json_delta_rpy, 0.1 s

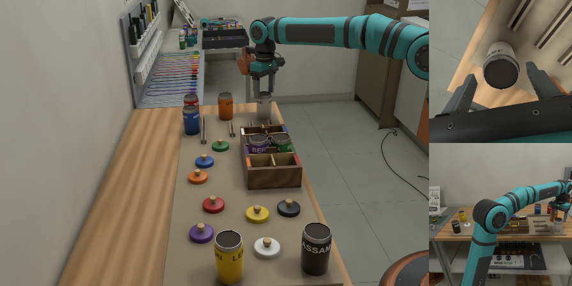R 748 -365 959, 0 0 -100, 45 89 0, 76. Camera 497 961 1466, 29 -84 -47, -95 -30 -5

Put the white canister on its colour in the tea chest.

{"arm": {"position": {"x": -0.2, "y": 0.4, "z": -0.1}, "grip": 0.32}}
